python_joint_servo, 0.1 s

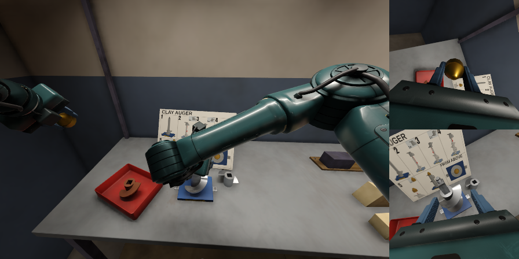R joints 113 1 -105 112 -113 99 128, 438 10 1113, 72 -26 -64, -34 -94 0, 77. L joints 142 84 -115 122 -112 82 98, 462 424 1234, 70 25 -66, 67 -54 51, 40. Torso joints 457. Base. Camera 120 6 1410, 87 4 -50, 5 -100 0
right.servo_j([1.975, 0.019, -1.836, 1.948, -1.971, 1.736, 2.239])
right.gripper.move(0.077)
left.servo_j([2.472, 1.465, -2.010, 2.122, -1.953, 1.435, 1.705])
left.gripper.move(0.040)
torso.move(0.457)
base.move(0.000, 0.000, 0.000)

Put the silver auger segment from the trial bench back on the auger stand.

right.servo_j([2.009, 0.215, -1.850, 2.187, -2.056, 1.658, 2.180])
right.gripper.move(0.068)
left.servo_j([2.474, 1.464, -2.008, 2.123, -1.952, 1.437, 1.706])
left.gripper.move(0.030)
